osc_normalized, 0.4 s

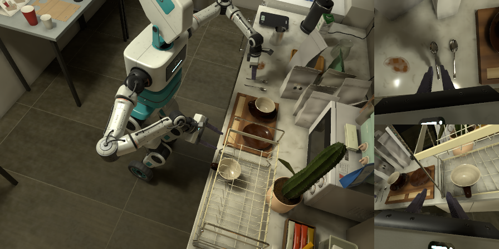R 480 -202 131, 65 37 -66, 5 -89 -45, 64. L 481 399 36, 20 5 -98, 22 -98 0, 24. Base. Camera 608 -906 1238, -22 53 -82, 89 46 6

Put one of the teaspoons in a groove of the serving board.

[0.123, -0.382, -0.019, -0.355, -0.221, 0.196, -0.89, 0.000, 0.000, 0.000, 0.000, 0.000, 0.000, 0.63, 0.000, 0.000, 0.000]
